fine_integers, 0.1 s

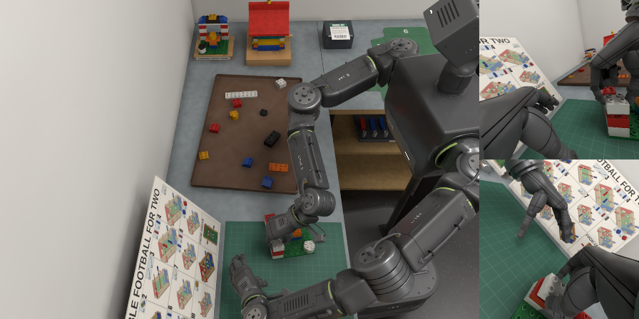R 498 166 72, 1 0 -100, 100 0 1, 16, tips 11 19 104, 12 57 105, 6 38 52, -9 36 47, -18 35 43. L 577 229 66, -28 -51 -81, -56 78 -30, 81, tips 13 10 103, 18 -89 104, 3 -90 105, -11 -90 102, -24 -88 86. Base. Camera 626 634 1093, -5 -61 -79, -99 14 -5
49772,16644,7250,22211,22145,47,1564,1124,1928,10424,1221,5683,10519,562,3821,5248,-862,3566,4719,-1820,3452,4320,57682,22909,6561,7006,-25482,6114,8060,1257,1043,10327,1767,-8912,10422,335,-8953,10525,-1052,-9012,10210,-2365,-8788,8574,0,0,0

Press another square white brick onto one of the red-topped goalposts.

49843,16656,7114,22369,22012,86,38,1432,5010,9237,1838,2757,9237,564,3823,5240,-892,3509,4694,-1785,3452,4310,57680,22915,6563,7011,-25482,6100,8060,1267,1035,10330,1773,-8903,10425,334,-8953,10525,-1053,-9012,10210,-2365,-8788,8574,14,2,1
